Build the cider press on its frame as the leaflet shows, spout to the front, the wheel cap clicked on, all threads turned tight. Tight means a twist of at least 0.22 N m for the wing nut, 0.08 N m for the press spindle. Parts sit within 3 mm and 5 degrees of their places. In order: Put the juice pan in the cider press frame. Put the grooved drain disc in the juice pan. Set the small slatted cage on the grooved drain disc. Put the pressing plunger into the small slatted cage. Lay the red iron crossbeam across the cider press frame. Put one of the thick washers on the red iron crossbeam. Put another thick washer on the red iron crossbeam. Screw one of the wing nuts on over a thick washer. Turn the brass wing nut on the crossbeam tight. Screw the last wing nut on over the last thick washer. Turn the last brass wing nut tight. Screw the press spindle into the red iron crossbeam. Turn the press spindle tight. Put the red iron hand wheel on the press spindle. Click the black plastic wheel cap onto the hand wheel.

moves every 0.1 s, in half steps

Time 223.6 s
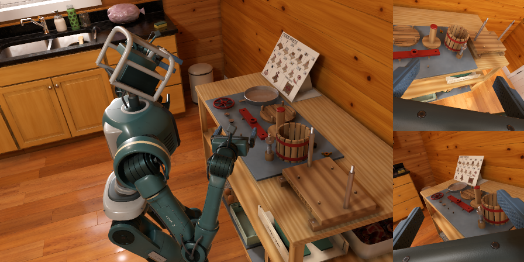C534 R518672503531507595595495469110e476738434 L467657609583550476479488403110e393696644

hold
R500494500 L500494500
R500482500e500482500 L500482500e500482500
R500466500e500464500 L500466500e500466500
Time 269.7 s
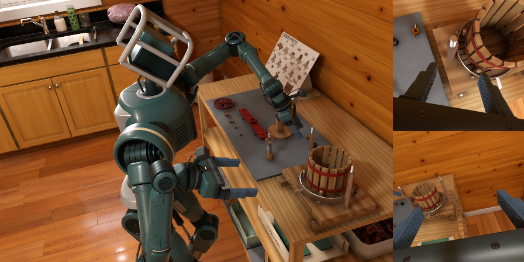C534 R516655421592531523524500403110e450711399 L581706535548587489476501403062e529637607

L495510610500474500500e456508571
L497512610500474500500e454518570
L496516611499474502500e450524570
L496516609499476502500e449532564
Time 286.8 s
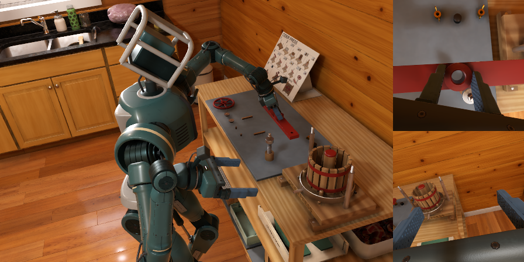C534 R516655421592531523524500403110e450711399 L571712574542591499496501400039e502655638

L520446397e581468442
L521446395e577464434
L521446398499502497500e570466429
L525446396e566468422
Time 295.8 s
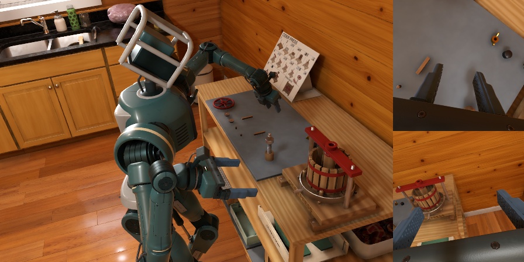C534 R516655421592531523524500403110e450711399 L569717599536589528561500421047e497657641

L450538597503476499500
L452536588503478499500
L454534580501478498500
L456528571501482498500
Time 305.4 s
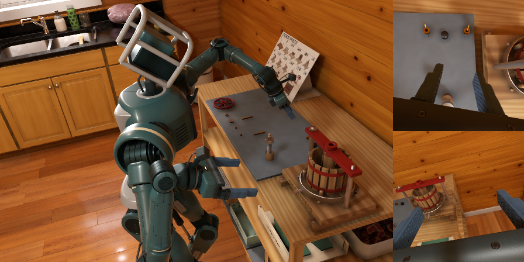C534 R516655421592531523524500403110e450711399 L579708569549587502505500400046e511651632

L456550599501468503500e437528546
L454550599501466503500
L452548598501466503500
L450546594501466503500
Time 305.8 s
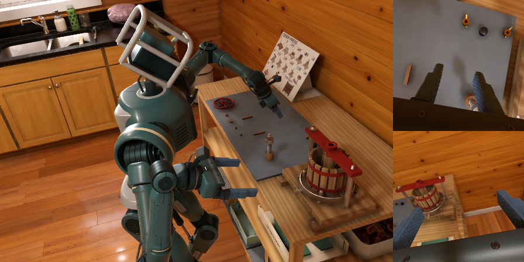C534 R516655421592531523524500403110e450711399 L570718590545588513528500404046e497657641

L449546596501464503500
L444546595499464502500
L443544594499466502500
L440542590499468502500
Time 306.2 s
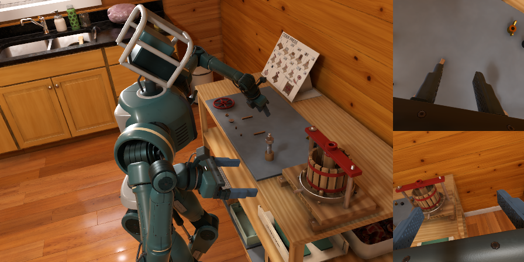C534 R516655421592531523524500403110e450711399 L558727610539589523552499415046e481662646

L438538586501470503500
L437536578501472503500e425516507
L442530567500476500500
L446526557500478500500
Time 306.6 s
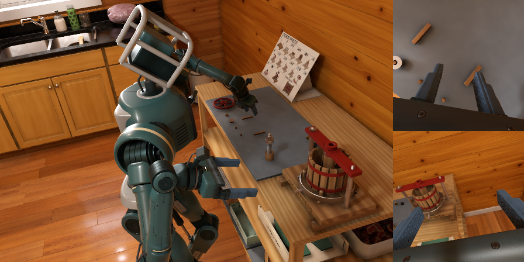C534 R516655421592531523524500403110e450711399 L545735627533589530568500427046e465665648

L438526559499478502500
L427530567499476502500
L419532565499478502500e414508487
L421528558500482500500
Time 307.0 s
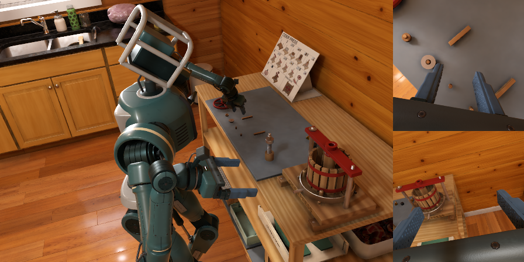C534 R516655421592531523524500403110e450711399 L531741640527590535579500439046e449666647

L437522542500486500500
L458514529502490501500
L481506514
hold
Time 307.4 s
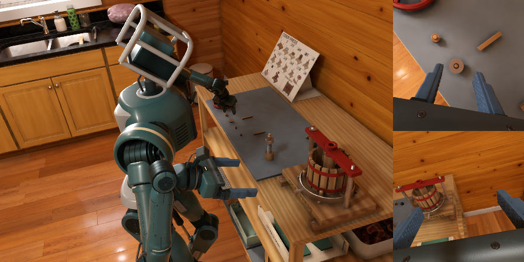C534 R516655421592531523524500403110e450711400 L521744647524590537583500445046e440666644

L498500499
L500500500
L501504503
L506520509
L511538515
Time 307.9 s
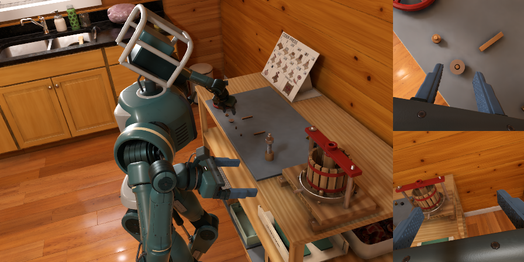C534 R516655421592531523524500403110e450711400 L521746648524590537583500445046e441666645

L513546516
L510546514498498499500
L506542509e538492509
L504536505500500500500e538486509
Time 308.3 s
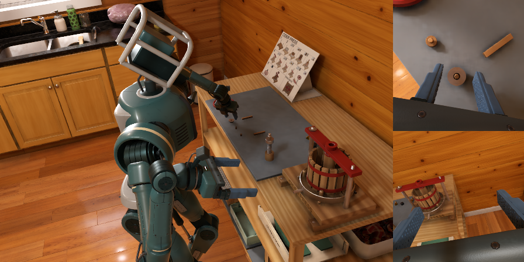C534 R516655421592531523524500403110e450711399 L523755651524590537584500446046e448665646

L502522501e523488506
Le513494502
hold
L500500500500500500460
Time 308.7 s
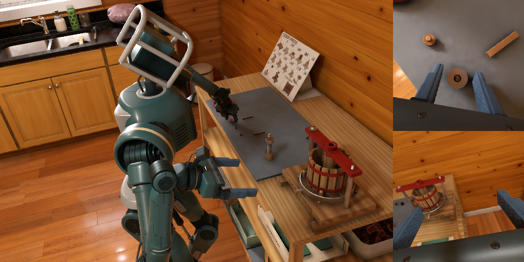C534 R516655421592531523524500403110e450711399 L523758651524590537584500445046e452664647

L500500500500500500460
L500500500500500500460
hold
hold
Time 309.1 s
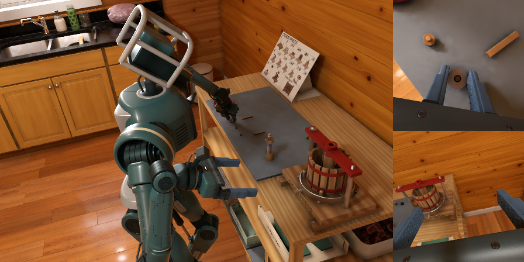C534 R516655421592531523524500403110e450711399 L523758651524590537584500445028e452664647

hold
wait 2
L500484500
L500468500
L497456501
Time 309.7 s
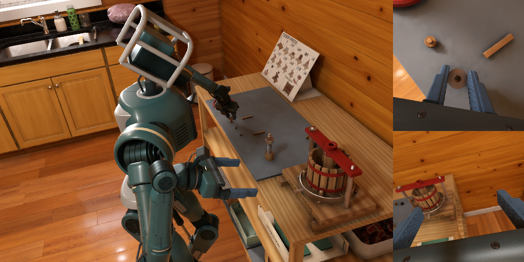C534 R516655421592531523524500403110e450711399 L523754651524590537584500445028e450663647

L497450501
L500456500
L500470500
L500486500
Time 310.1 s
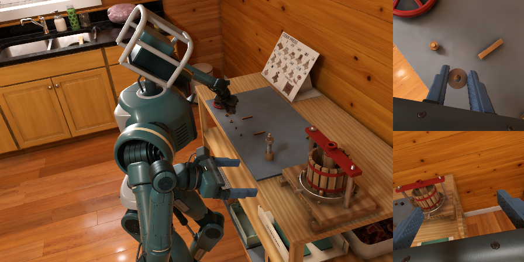C534 R516655421592531523524500403110e450711399 L523746651524590537584500445028e445662646

hold
hold
B501500499
B508497490
B520491474
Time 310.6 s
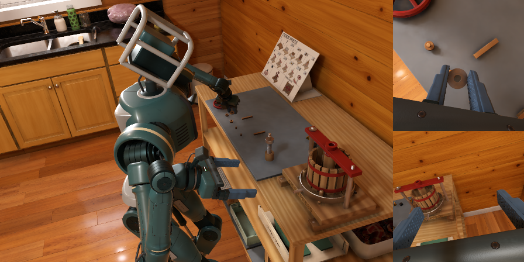C534 R516654419593531521522500402110e450711399 L527746649525590536583500444028e447661645

B534485456
B545480442
B549477436
B548477438
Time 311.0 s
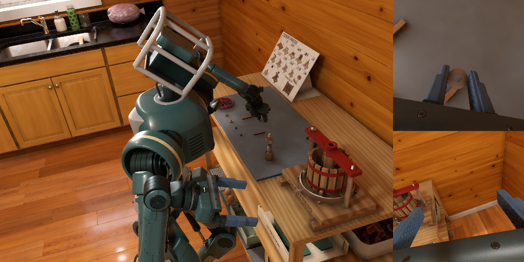C534 R515655395595531505505500400110e447711388 L565746620530590532572500431028e482661632

B541481446
B530487460
B516493478
hold
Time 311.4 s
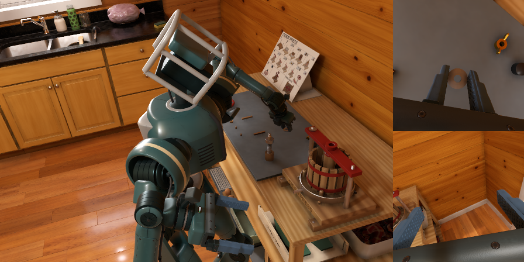C534 R513655381595531496495500400110e443711380 L585746599533590529565501424028e508661617

hold
hold
hold
hold
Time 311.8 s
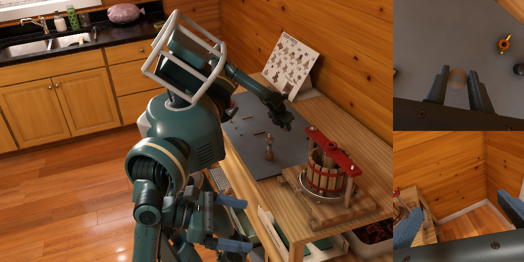C534 R512655382595531496496500400110e443711380 L584746600533590529565500424028e507661618

hold
L501498498
L513490487500504500500
L528478473500508500500
L545464456500512500500
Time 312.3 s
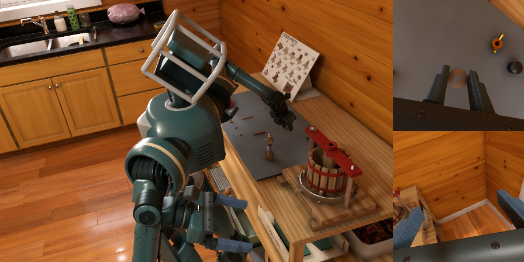C534 R512655382595531496496500400110e443711380 L587744598534590528563500422028e510661618

L557454442500516500500
L562446431500520500500
L559444424500522500500
L556442419500524500500
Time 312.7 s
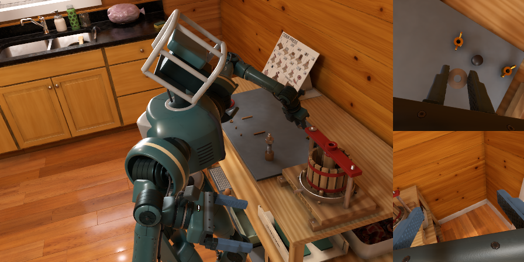C534 R512655382595531496496500400110e443711380 L599733584537590523552500414028e521661616

L549442418500526500500
L541444419500526500500
L534448419500526500500
L524456429500522500500
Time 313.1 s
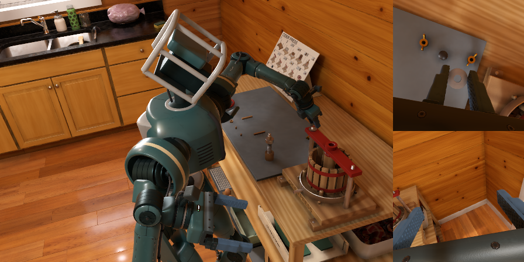C534 R512655382595531496496500400110e443711380 L608721566541590516535501406028e534661612

L519462438500520500500
L517460429498522499500
L517454415498526499500
L515450404500530500500
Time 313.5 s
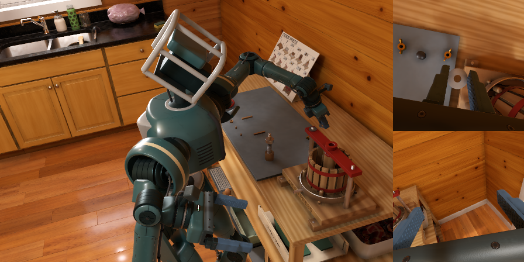C534 R512655382595531496496500400110e443711380 L611714553543590509521500402028e543660607

L511452399500530500500
L508454396500530500500e561480454
L505456397500530500500e558476450
L502460395500530500500e559472443
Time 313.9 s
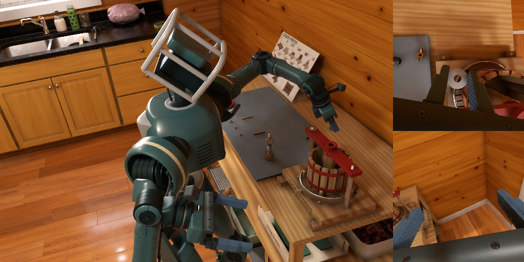C534 R512655382595531496495500400110e443711380 L614702529544590499496500400028e557656598

L498466394500530500500
L497468391500528500500
L495476390500528500500
L494484392498526499500
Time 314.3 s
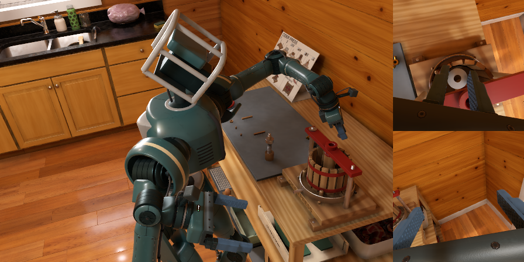C534 R512655382595531496496500400110e443711380 L613696506543590490476501403028e568652584

L492488395498524499500
L492494409500518500500
L494500423500514500500e525488442
L493508425497514501500
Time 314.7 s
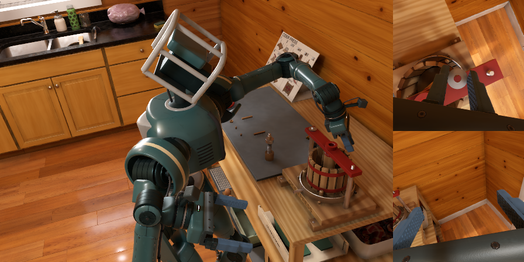C534 R512655382595531496495500400110e443711380 L611695487541590484462501407028e576650570

L493510422497514501500
L492512434500512500500
L496510453500508500500
L496506478
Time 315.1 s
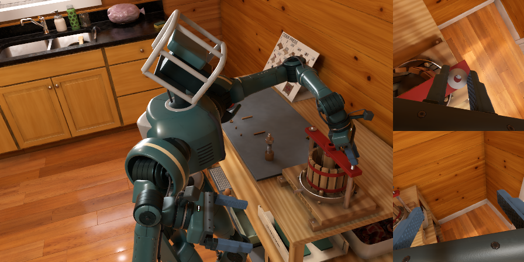C534 R512655381595531496496500400110e443711379 L610697473539590481455500411028e579650559

hold
hold
hold
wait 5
L502510501
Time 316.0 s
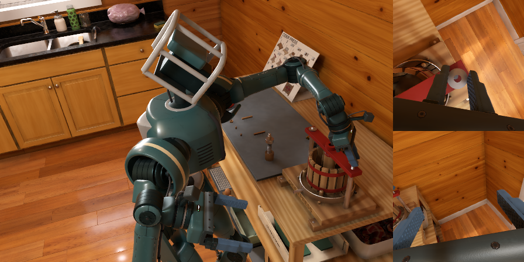C534 R512655382595531496496500400110e443711379 L610697472539590480454500411028e580650559

L503520502
L503522502
L502518501
L500518500
